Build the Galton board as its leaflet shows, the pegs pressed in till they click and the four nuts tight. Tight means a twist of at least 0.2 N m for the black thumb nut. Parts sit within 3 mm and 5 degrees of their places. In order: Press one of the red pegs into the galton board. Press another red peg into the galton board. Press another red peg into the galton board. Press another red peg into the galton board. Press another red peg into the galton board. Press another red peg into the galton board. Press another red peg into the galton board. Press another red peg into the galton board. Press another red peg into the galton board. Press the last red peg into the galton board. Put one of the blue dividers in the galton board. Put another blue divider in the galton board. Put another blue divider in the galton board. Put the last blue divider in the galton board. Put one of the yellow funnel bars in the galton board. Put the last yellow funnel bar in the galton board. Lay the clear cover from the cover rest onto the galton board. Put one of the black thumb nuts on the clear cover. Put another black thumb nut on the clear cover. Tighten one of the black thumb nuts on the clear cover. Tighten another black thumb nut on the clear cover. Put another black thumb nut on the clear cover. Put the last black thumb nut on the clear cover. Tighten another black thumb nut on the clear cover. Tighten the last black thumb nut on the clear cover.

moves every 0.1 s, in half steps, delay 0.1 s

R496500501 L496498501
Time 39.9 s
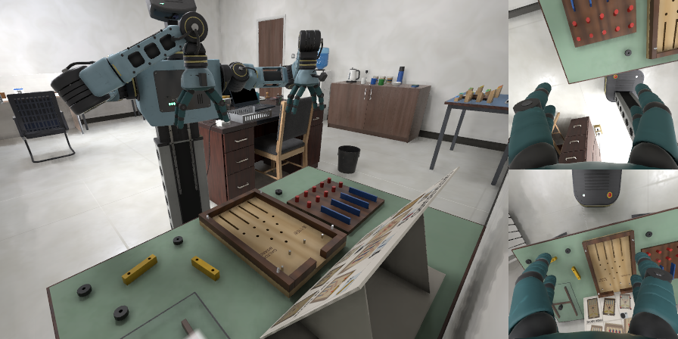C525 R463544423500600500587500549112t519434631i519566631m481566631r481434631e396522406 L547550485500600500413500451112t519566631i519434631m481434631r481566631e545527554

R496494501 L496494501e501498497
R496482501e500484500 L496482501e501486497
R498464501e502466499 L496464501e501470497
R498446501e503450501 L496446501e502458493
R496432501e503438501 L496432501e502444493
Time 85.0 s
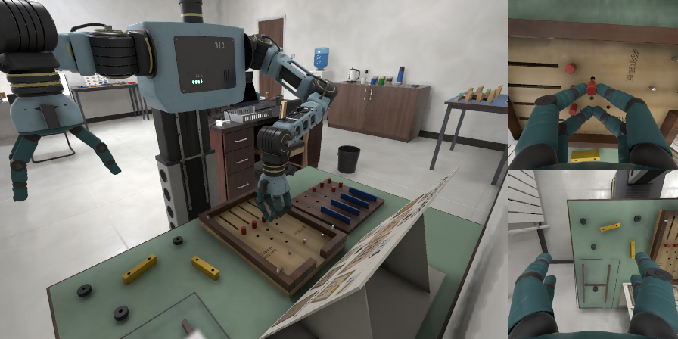C525 R422549344500600500574500568112t519434631i519566631m481566631r481434631e356498383 L512609399500600500570500429008t518510630i519486631m481495629r481506629e553536461

hold
L501500502
L501504502
L502510499503500501500
L500512500
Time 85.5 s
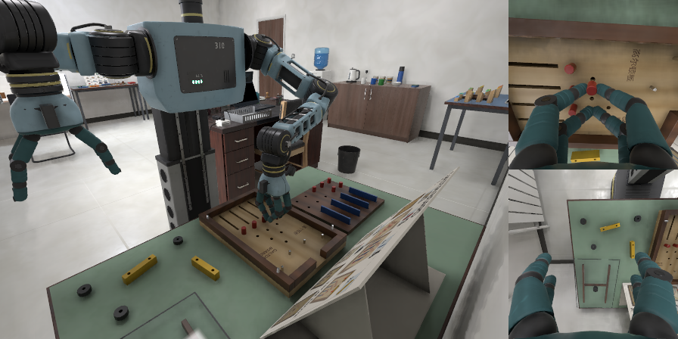C525 R422549344500600500574500568112t519434631i519566631m481566631r481434631e356498383 L512609399500600500570500429008t518510630i519486631m481495629r481506629e553537461

L500514500505500502500
L500514500
L501514502
L501514502
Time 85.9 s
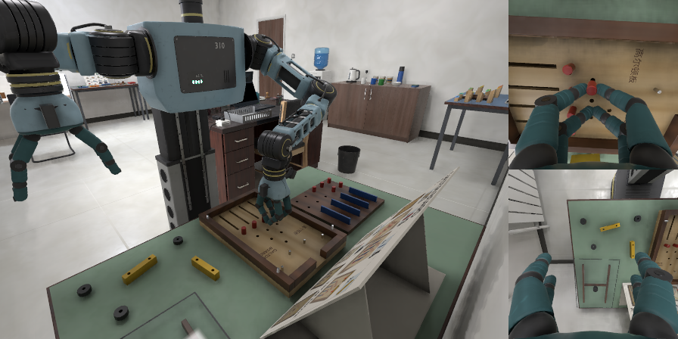C525 R422549344500600500574500568112t519434631i519566631m481566631r481434631e356498383 L512611399499600502571503429008t518510630i519486631m481495629r481506629e552537460

L501514502t500489496m500512494r500488494
L501516502
L501516502
L501516502
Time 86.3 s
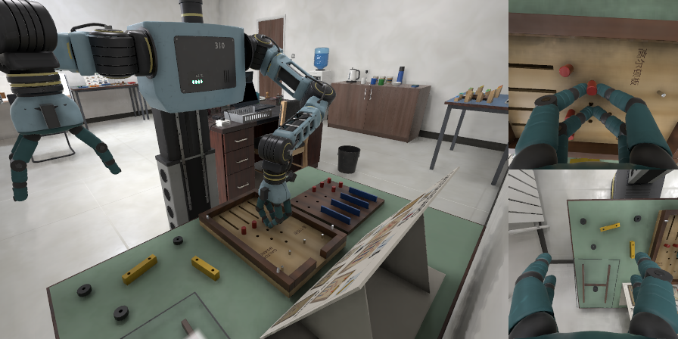C525 R422549344500600500574500568112t519434631i519566631m481566631r481434631e356498383 L512614399499600502570503429008t518510631i519486630m481495629r481506629e551538460

L501518504i500517492m500511494r500489494
L501518504t500489495i500517493
hold
L500514504498500501500m500512494
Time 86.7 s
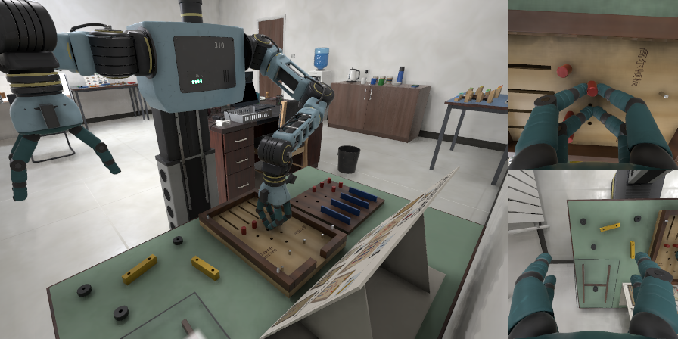C525 R421549344500600500574500568112t519434631i519566631m481566631r481434631e356498383 L512615398499600503570503429008t518510631i519486630m481494629r481506629e551539460

Li500519492r500488493
Lt500488495m500513493r500487493
Li500520491m500514492r500486493
Lt500489495i500518492m500513493r500487493
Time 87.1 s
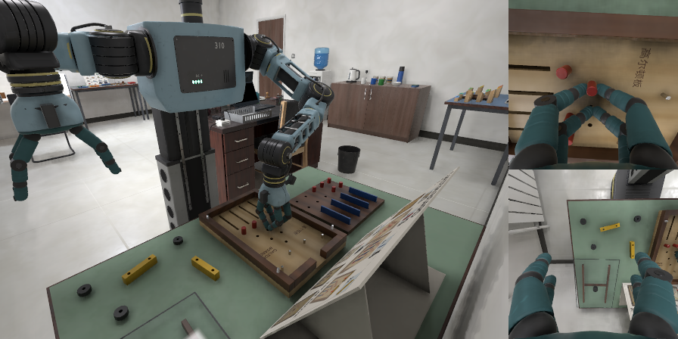C525 R422549345500600500574500568112t519434631i519566631m481566631r481434631e356498383 L512615399499600502570502429008t518510630i519486630m481495629r481506629e551539460

L501506504t500495498i500509497m500506497r500494497
L501504504t500501500i500499500m500499500r500501500
L501502502t500503500i500497500m500497500r500503500
L501500502t500505500i500496500m500495500r500504500
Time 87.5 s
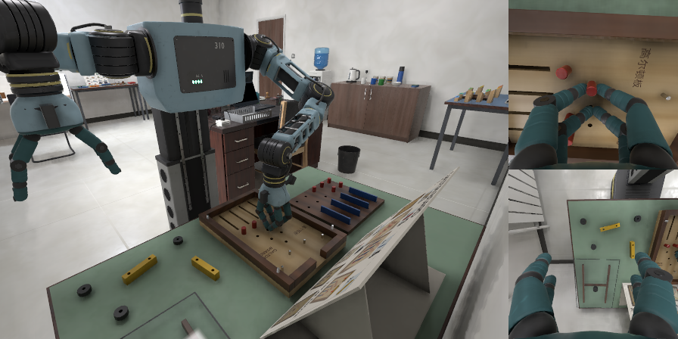C525 R422549344500600500574500568112t519434631i519566631m481566631r481434631e356498383 L512616399499600502570502429011t518511630i519484630m481493629r481507629e551539460

L499494503t500514500i500487500m500485501r500514501
L500490504t500517501i500485501m500484502r500516502
L500476504i500491501m500486502r500514502
L502460506500502500500t500504500i500499500r500509501
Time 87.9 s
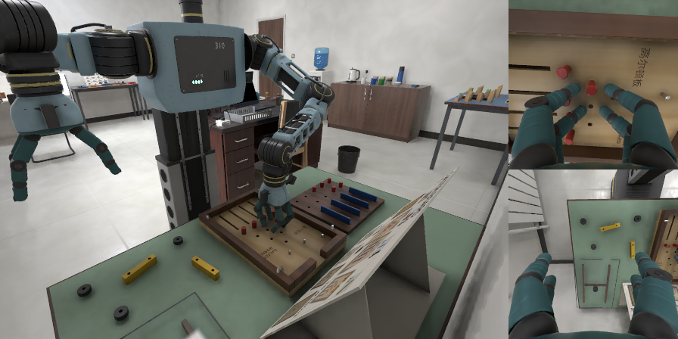C525 R422549344500600500574500568112t519434631i519566631m481566631r481434631e356498383 L512614399499600502570502429039t518527631i519471631m481479631r481521630e551539460

L519446520500504500500t500499500m500496500
L545444542500506500500
L578456572500508500500i500501500m500498500
L606474598500510500500m500499500
